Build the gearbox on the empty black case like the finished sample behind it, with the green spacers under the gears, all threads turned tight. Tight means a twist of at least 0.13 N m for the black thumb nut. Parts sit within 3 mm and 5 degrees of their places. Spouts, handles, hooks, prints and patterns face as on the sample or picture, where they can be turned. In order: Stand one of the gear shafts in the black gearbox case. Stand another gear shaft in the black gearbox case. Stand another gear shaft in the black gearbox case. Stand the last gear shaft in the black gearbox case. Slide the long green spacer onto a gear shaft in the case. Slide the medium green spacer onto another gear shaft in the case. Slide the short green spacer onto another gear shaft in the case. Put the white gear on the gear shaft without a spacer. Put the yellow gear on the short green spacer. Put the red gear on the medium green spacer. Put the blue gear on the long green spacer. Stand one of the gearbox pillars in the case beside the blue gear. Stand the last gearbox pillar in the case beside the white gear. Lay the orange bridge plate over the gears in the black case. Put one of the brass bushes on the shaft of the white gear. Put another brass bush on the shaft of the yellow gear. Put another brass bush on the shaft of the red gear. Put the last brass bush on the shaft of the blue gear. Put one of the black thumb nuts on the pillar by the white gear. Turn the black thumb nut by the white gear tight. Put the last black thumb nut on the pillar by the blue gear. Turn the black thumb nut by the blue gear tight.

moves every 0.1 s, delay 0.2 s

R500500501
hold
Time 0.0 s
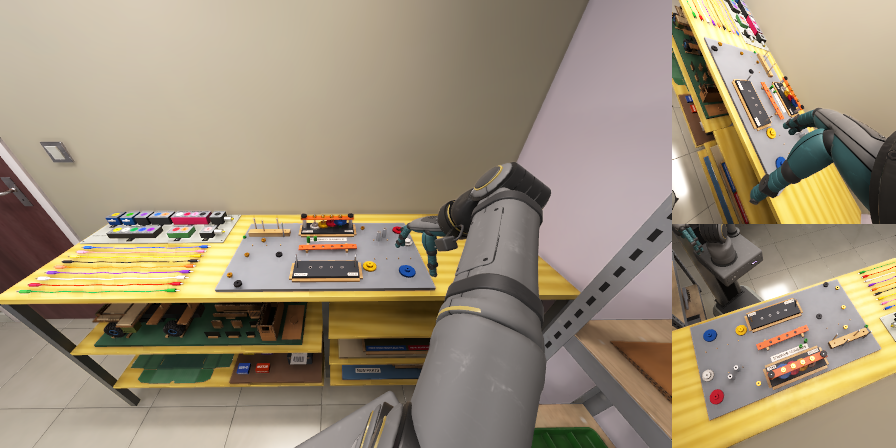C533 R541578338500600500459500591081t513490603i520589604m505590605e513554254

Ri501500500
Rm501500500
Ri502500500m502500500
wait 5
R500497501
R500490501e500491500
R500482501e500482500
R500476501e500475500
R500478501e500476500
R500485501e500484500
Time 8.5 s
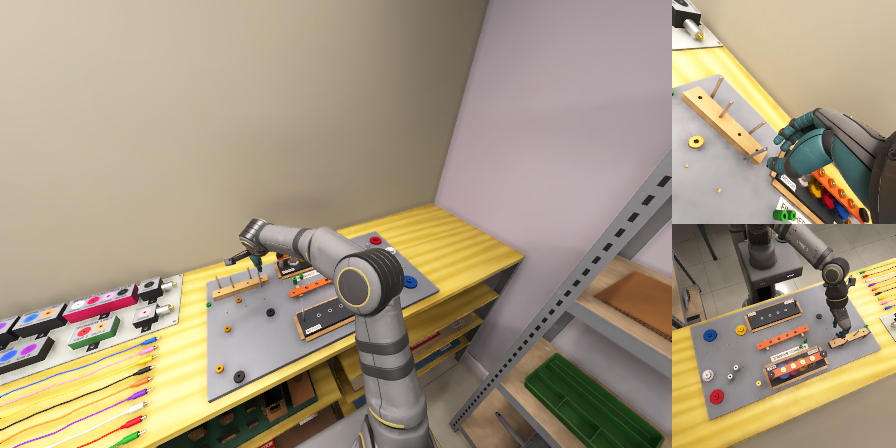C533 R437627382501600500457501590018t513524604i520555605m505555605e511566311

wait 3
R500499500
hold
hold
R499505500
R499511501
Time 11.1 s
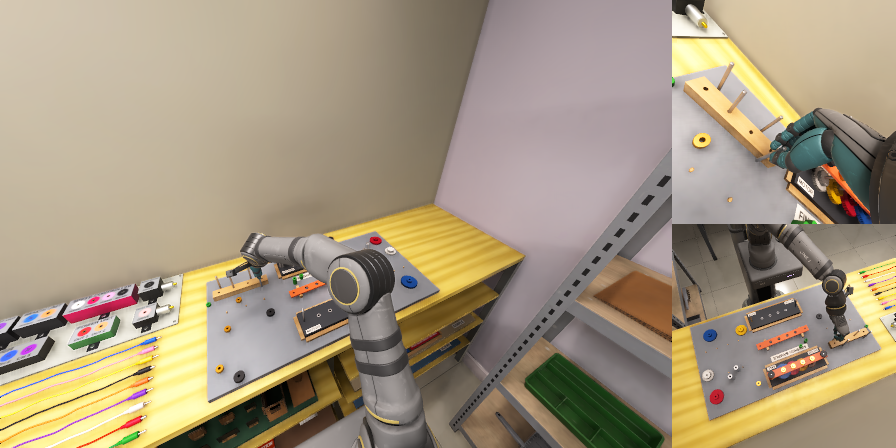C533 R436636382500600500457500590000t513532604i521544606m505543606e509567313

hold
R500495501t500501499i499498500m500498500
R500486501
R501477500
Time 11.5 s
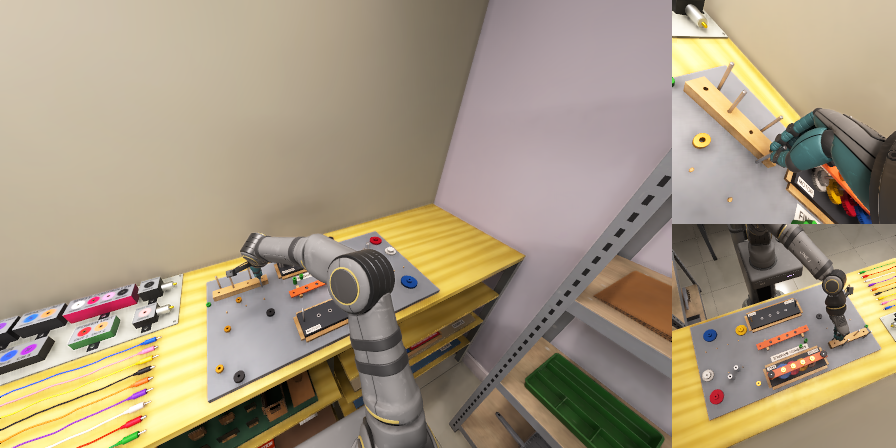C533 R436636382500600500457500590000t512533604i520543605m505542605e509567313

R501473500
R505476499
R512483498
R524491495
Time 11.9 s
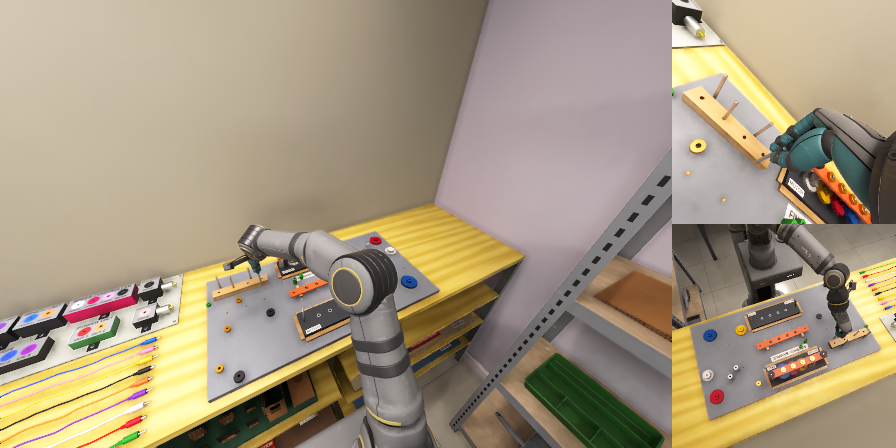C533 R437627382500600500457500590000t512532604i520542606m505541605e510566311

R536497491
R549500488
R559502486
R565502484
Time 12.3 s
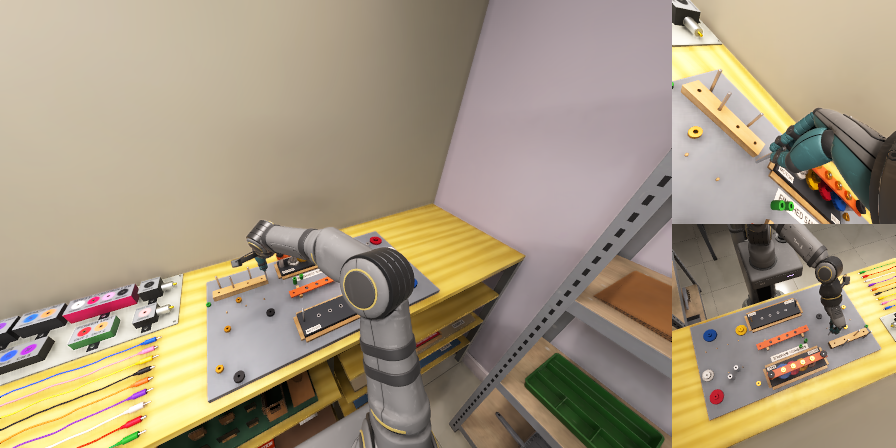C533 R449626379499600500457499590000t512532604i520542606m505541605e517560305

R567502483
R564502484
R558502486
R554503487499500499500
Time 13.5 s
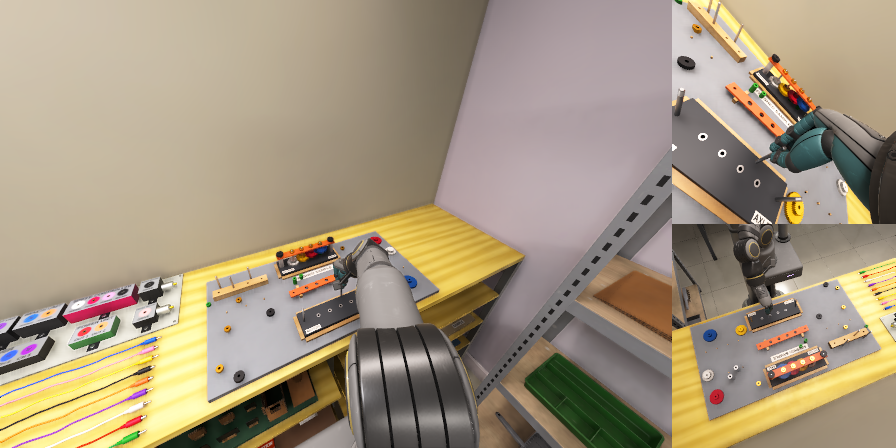C533 R509628363499600500457500590000t512532604i520542606m505541605e512552269

R508510498
hold
hold
R500501501
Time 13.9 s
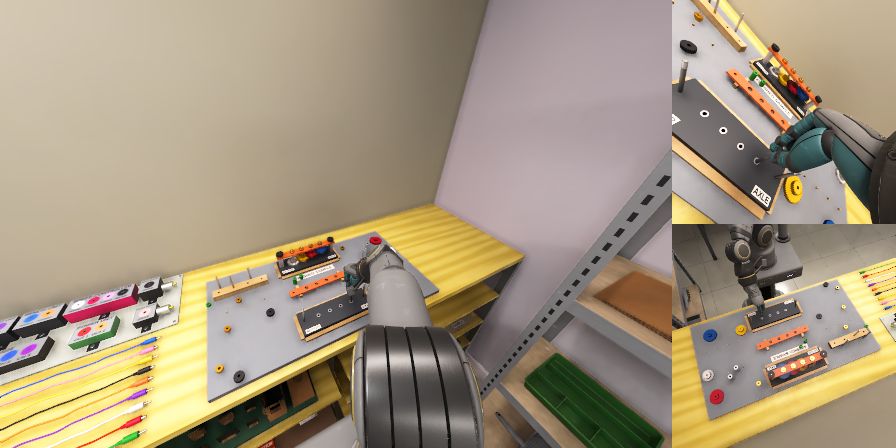C533 R512631362500600500457500590000t512532604i520542606m505541605e514551270

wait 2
R499500502
R499500504
R499501505
R499503504
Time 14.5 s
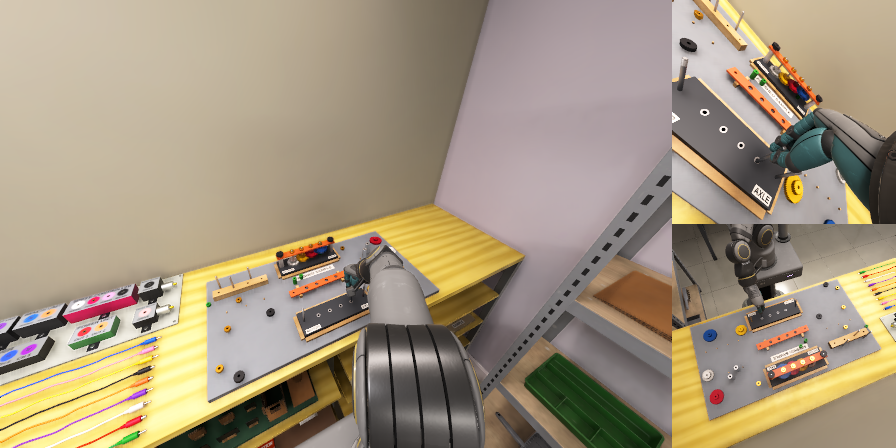C533 R511631362500600500457500590000t512532604i520542606m505541605e514551270

R499504502
R500504501
R499503499
R498503498
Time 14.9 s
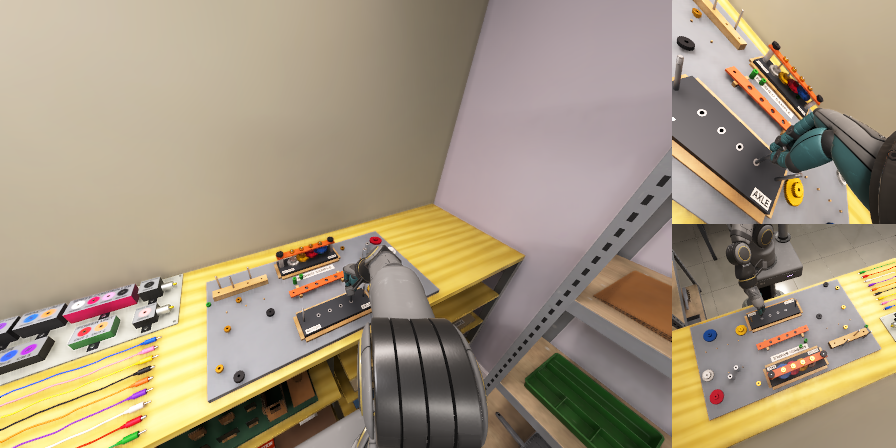C533 R511632363500600500457500590000t512532604i520542606m505541605e515551272

R499502497
R503501498
R506501500m500501500
R507501503
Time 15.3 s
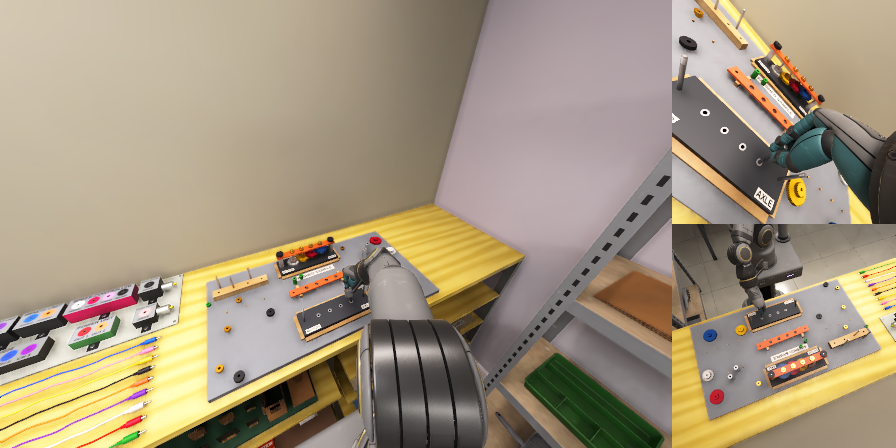C533 R511633362500600500457500590000t512533604i520542606m505540605e515551271

R505501506
R502501508
R498501507
R495501506
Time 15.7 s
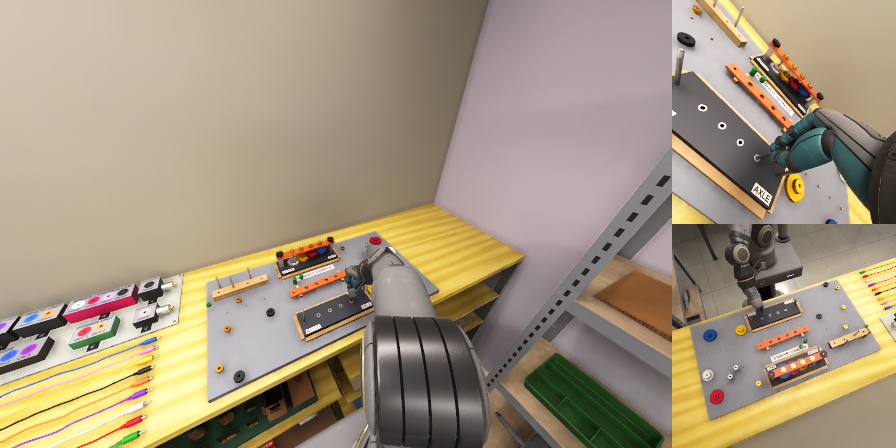C533 R513633364500600500457500590000t512533604i520542605m505541605e516551273

R493501502
R493501499
R495501495
R498501494
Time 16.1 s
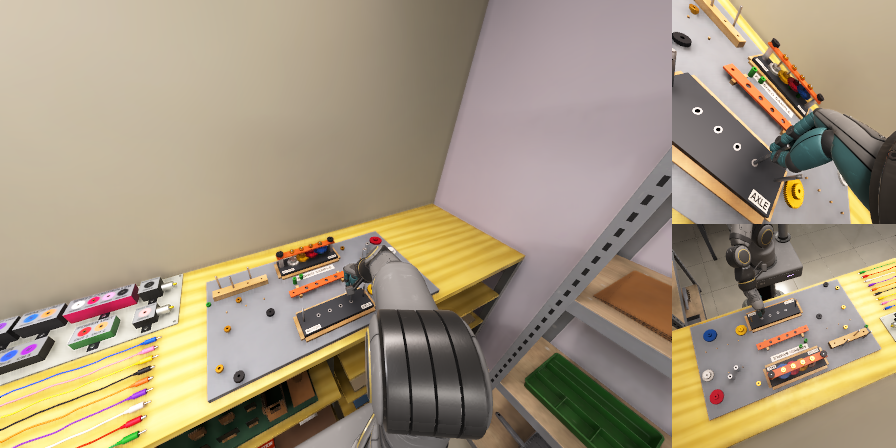C533 R511634364500600500457500590000t512533604i520542606m505541605e516551273

R502501496
R504501500
R504501503
hold
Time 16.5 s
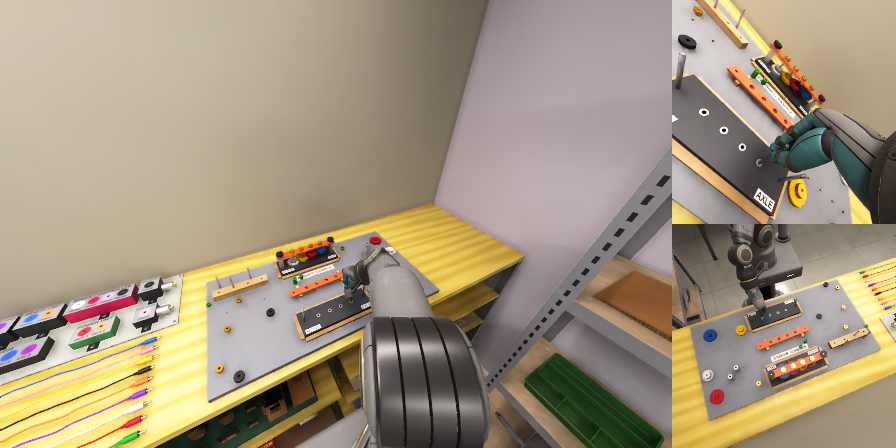C533 R511634363500600500457500590000t512533604i520542606m505541605e515551272

hold
hold
hold
hold
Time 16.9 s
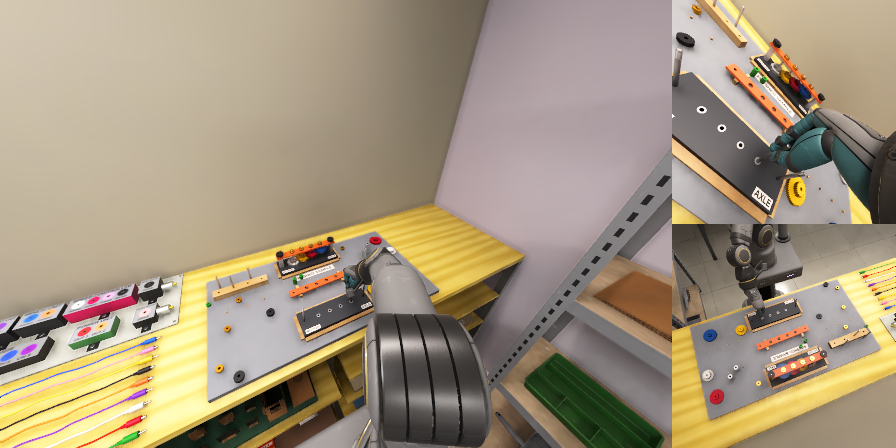C533 R511634364500600500457500590000t512533604i520542606m505541605e516551273

hold
R500501501
hold
hold
hold
Rt501499500i500499500
Ri500499500
Ri499500500
Ri499500500
Ri499500500
Ri500499500
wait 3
Rt499494500m502512501
Rm502510500
Rm502510499
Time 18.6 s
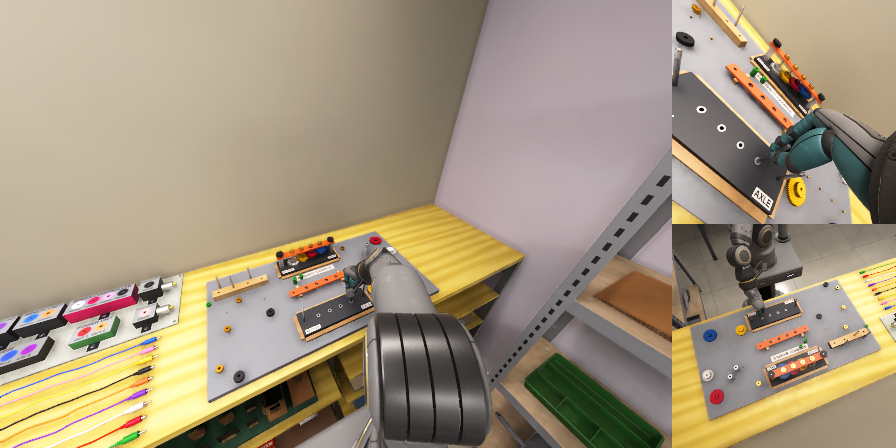C533 R511634364500600500457500590002t513530604i520542606m506545605e516551273

Rt499497500m502511500
Rm500504502
Rm499500502
Rm499496501
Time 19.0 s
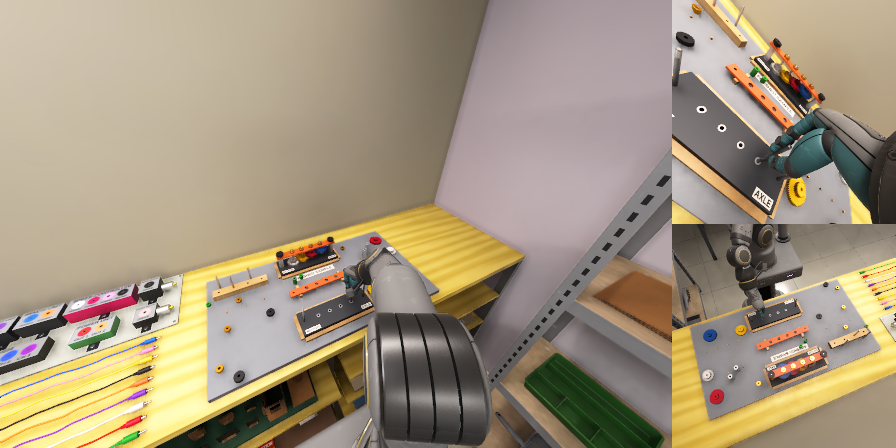C533 R511634364500600500457500590011t512526604i520542605m508556605e516551273

R500499501t501500500i500506500m498498499
R500491501t501494501i501517500m499505499
R500483500t501489500i501522500m499512499e489502492
R500477500t500487500i500517500m500513500
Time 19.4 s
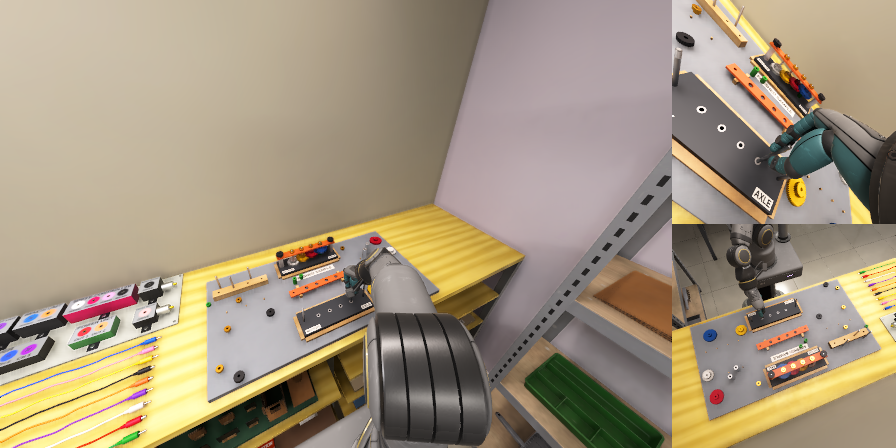C533 R511634364500600500457500590013t513525604i520547605m506553605e516551272

R501477499i500512500
R504482498t500495500
R509488494
R512495491
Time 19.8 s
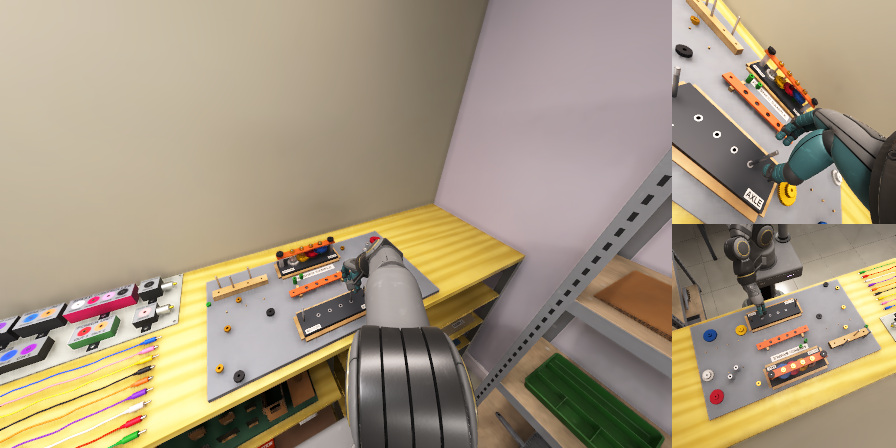C533 R512626363500600500457500590041t513513604i520566606m506566605e512552269

R514498490
R510500493
hold
hold
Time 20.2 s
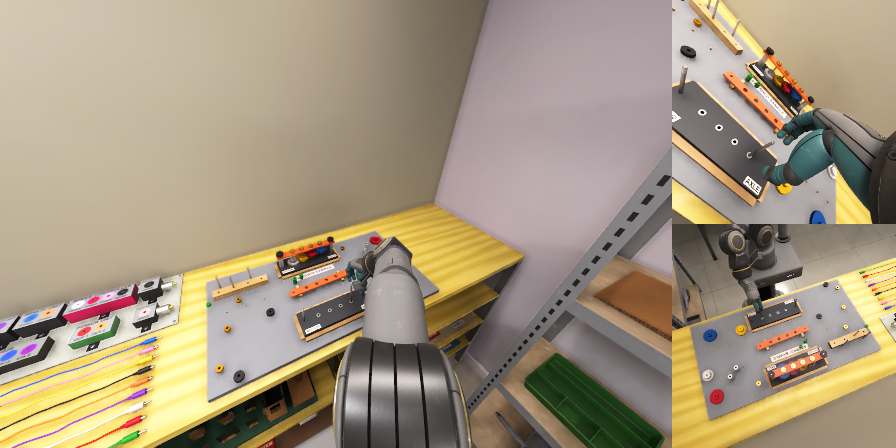C533 R516624360500600500457500590042t513512604i520567606m506566605e510552267

hold
R501504499
R501507498
R501510497
R500510497
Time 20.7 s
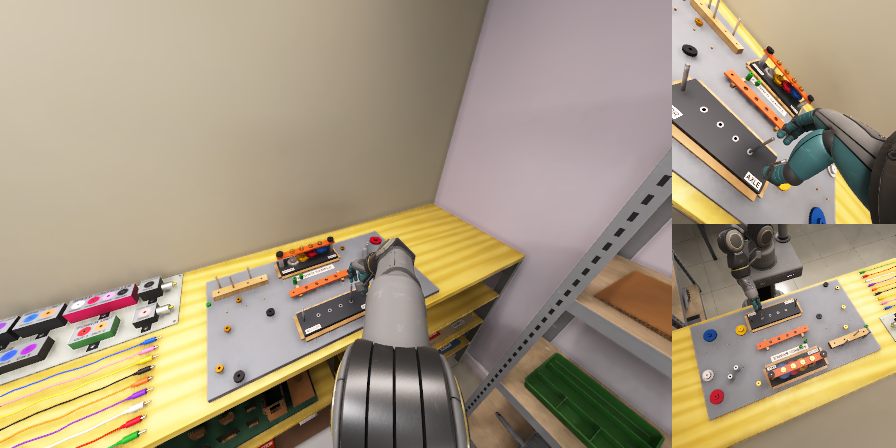C533 R516625359500600500457500590042t513512604i520567606m506566605e510552266

R500511497
R500514495
R501518496
R501519497i499498500
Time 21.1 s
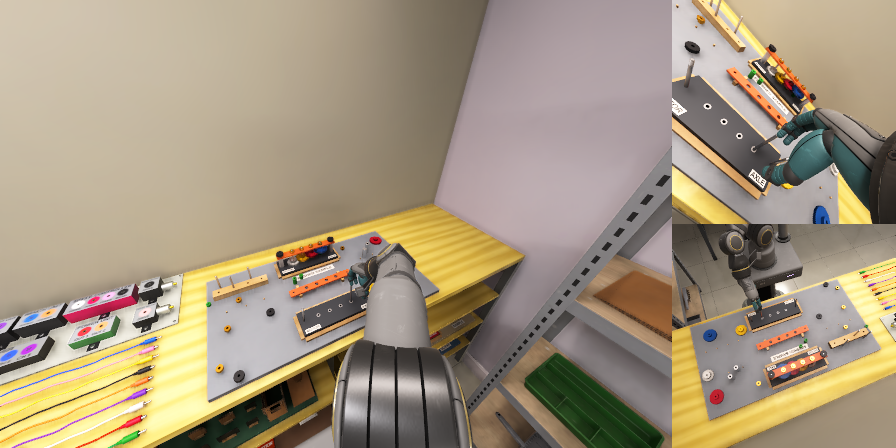C533 R516628358499600501457499590043t513512604i521568605m506566605e510552266

R501517498i499497500
R500514499
Ri499496501
hold
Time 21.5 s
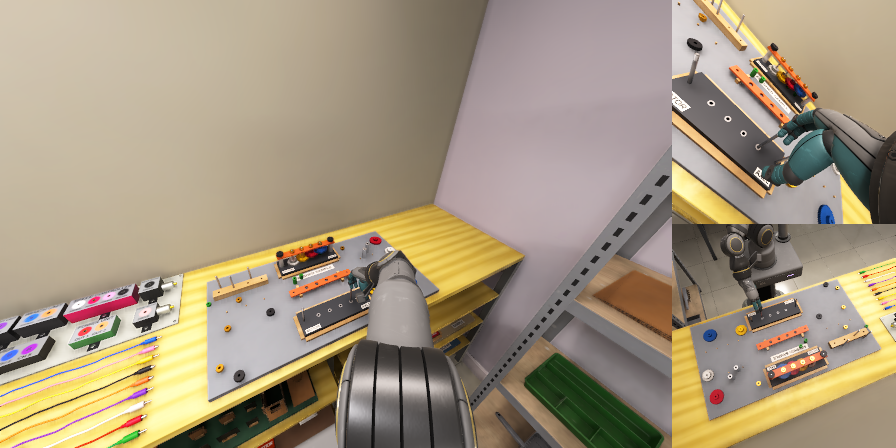C533 R516630358498600503457497590043t513512604i520569605m506566605e511552267

Ri499496501
hold
R501512499t500503500i500496501m500497500
R501505500t500508500i500491501m500492500
R500497501t500512500i500488501m500489500
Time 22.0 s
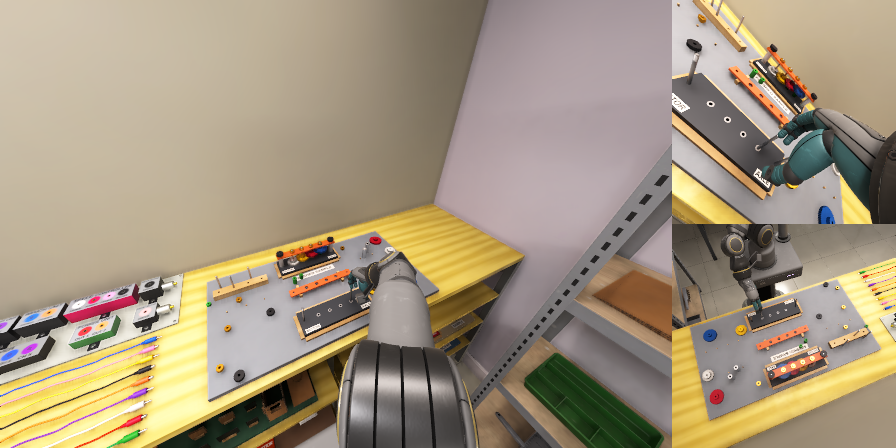C533 R516630358498600503457496590042t513512604i520567605m506566605e511552267

R498491502i500489501m500495500
R494487502t500503500i500495500m500495500
R486488503t500499500m500499500
R477493506t500506499i500496499m499495499e493500499
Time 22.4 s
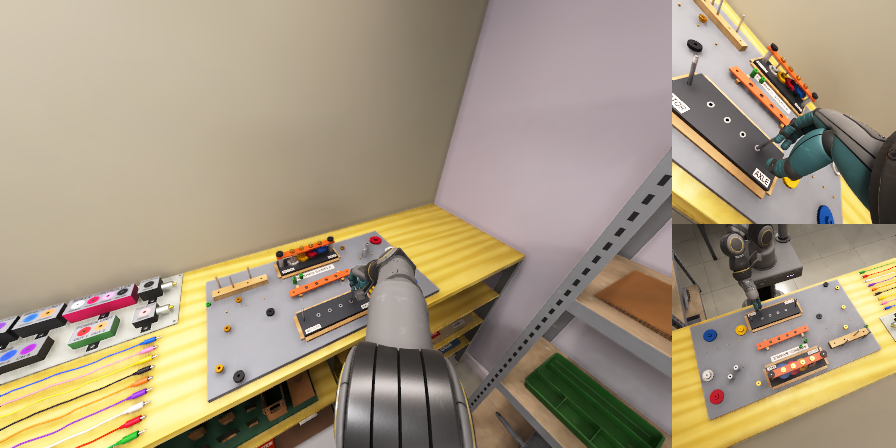C533 R516627358499600500457499590021t513523604i520556606m506557605e510552265

R464498511t500501500i500499500m500499500
R454500516t500504499i500497499m500497499
R445500519t500499500i500501500m500501500
R441501520
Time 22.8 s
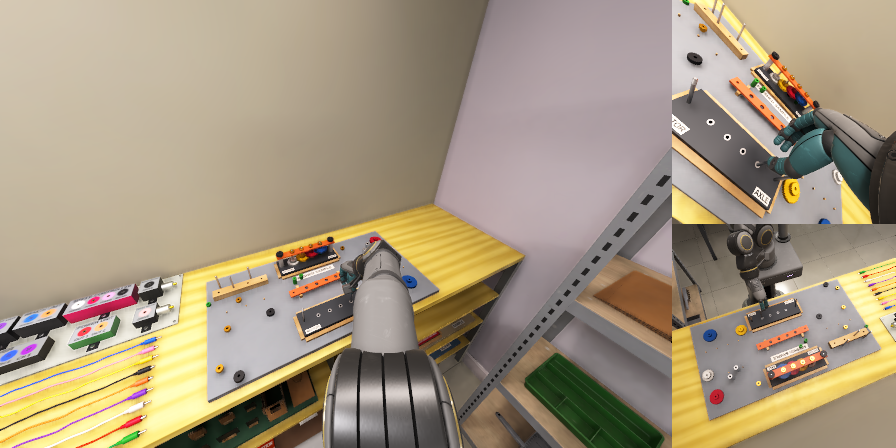C533 R505626361500600500457501590017t513525604i520554605m505554605e509552266

R442501519
R446502517500500500500e513498527
R453499515e528499532
R460497513501500501500e540501537
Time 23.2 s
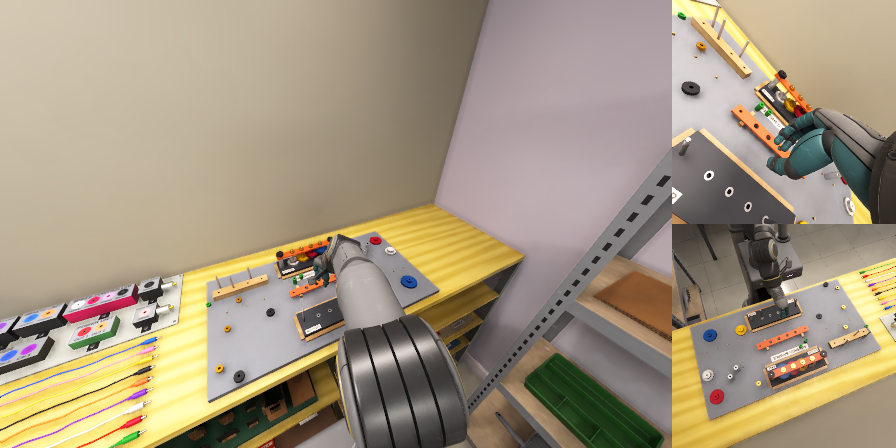C533 R486627367501600499457501590018t513524604i520554605m505555605e512552274

R466496512
R469500511
R470503511
R461502514
